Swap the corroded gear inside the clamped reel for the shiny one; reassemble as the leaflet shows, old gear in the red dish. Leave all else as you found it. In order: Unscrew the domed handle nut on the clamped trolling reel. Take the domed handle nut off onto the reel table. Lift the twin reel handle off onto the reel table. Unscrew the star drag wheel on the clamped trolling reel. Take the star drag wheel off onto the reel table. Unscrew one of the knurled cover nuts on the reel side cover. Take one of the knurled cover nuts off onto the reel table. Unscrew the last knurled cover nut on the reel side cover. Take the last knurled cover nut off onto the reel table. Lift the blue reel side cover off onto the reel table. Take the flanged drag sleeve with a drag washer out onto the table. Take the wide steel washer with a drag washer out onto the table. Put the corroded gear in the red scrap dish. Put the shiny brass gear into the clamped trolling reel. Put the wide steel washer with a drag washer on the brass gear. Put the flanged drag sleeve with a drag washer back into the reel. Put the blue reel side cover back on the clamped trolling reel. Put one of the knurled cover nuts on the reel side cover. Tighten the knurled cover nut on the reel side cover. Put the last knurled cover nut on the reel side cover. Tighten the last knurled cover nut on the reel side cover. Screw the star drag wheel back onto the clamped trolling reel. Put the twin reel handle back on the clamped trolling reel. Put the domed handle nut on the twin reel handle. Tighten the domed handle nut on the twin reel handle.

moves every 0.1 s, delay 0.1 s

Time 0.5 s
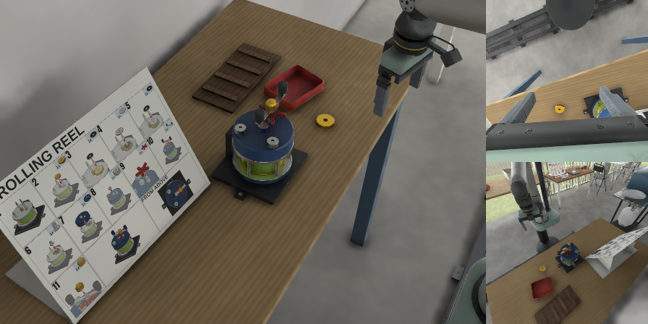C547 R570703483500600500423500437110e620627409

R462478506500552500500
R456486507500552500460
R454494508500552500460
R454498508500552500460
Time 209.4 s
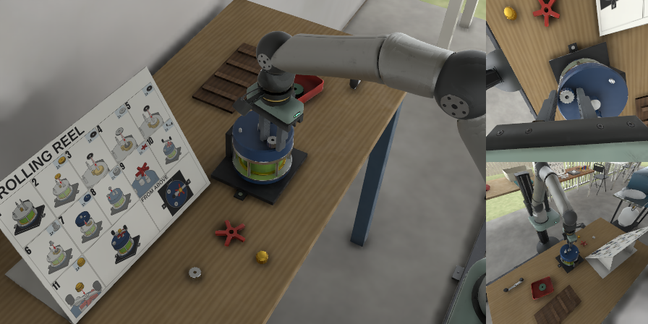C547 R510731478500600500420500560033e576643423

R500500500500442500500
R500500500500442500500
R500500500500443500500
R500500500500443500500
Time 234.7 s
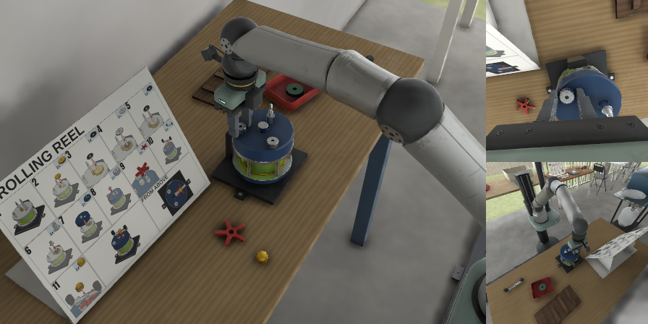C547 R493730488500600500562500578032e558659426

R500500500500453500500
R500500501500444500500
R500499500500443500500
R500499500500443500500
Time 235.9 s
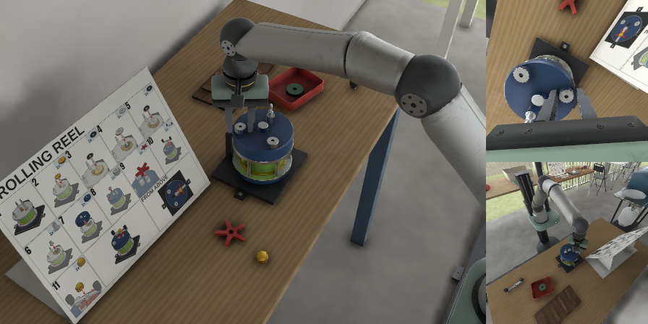C547 R493730488500600500401500486032e566656436

R500500500500442500500
R500500500500442500500
R500500500500442499500
R500501500500443499500
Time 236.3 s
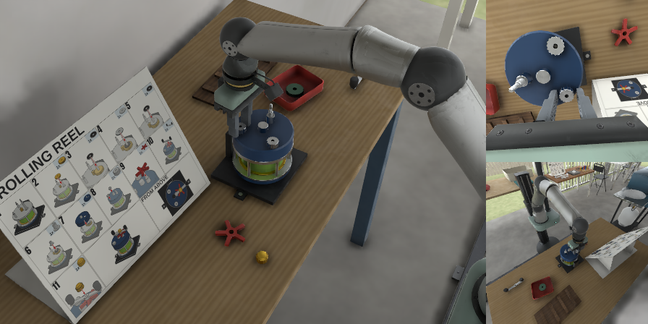C547 R493730488499600500450500414032e569656441

R500501500500443500500
R501500500500442500500
R500500500500442500500
R500500501499442500500
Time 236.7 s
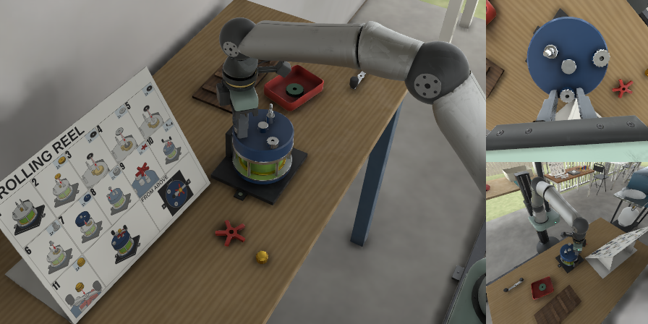C547 R493730488500600500535500406032e572656445

R500499501500442500500
R500500500500443500500
R500501499500443500500
R500500500500442500500
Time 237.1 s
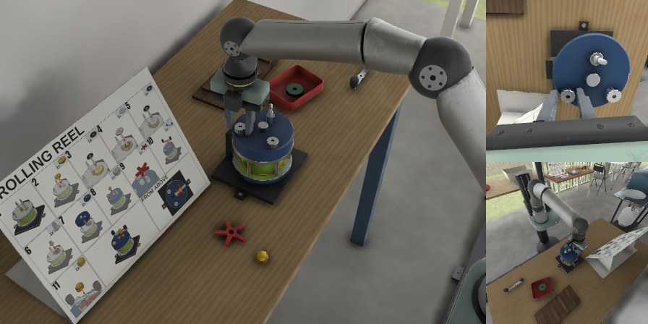C547 R493730488500600500595500469032e574658450

R500500500500442500500
R500500500500442500500
R500500500500445500500
R500500500500456500500
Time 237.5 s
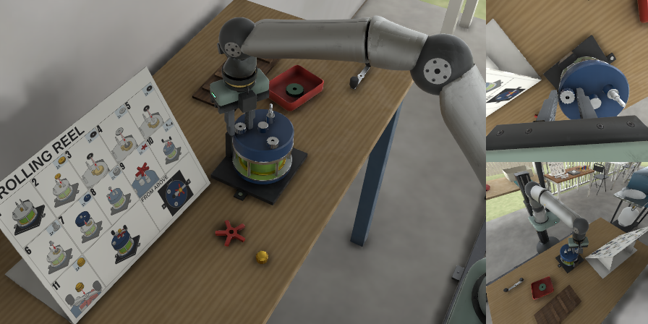C547 R493730488500600500584500555032e576660454

R500500500499469500500
R500500500499484500500
hold
hold
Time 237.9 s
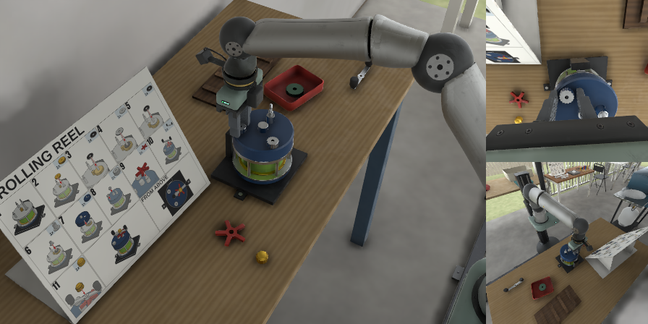C547 R493730488500600500548500588032e577661457

hold
R500500500500500500468
hold
hold
hold
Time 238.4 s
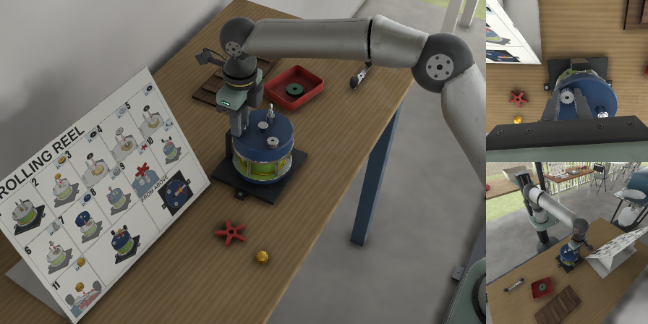C547 R493730488500600500547500588023e577661457

R500500500500514500500
R500500500500537500500
R500500500500552500500
R500500500501557500500
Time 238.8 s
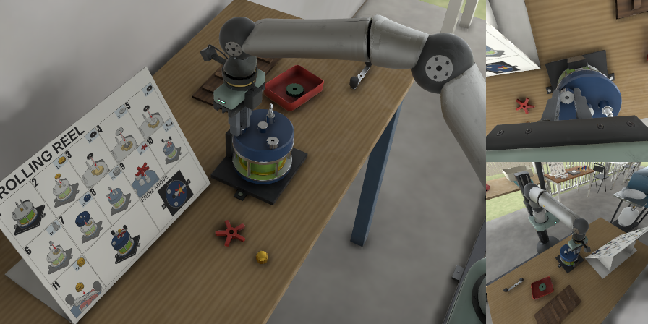C547 R493730488500600500569500572023e577660456

R500500500501558500500
R499500499500558500500
R499500499500558500500e495497493
R499500499500558500500
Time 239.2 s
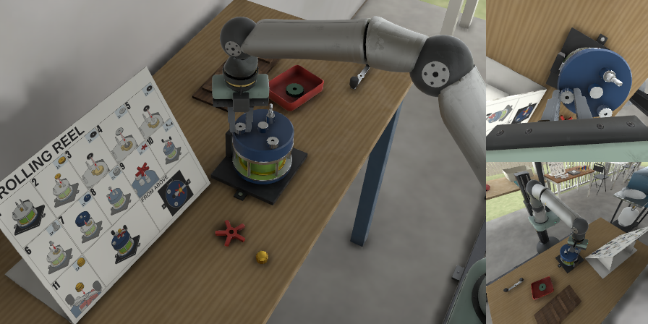C547 R493730488500600500600500492023e575658451

R499500500500557500500
R498500500500557500500
R498500500500558500500
R498500500500558500500
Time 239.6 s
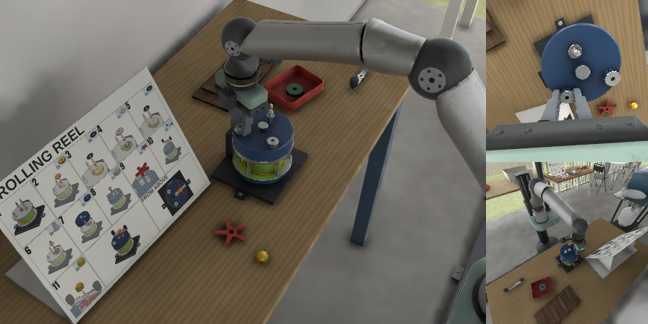C547 R494730488500600500556500417023e573656447

R498500500500558500500
R497500500500558500500
R497500501500558500500
R498500501501558500500
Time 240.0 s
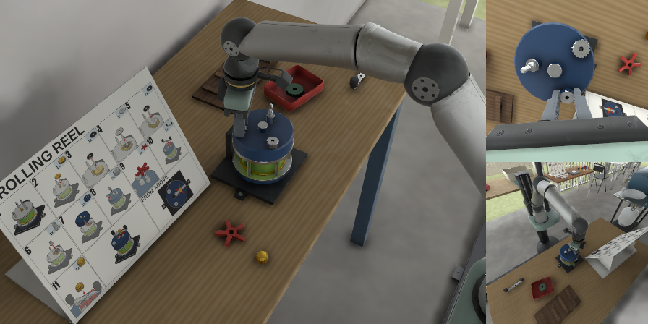C547 R494730488500600500471500404023e570656442

R498500501501558500500
R498500502501557500500
R498500502501557500500
R498500502501558500500
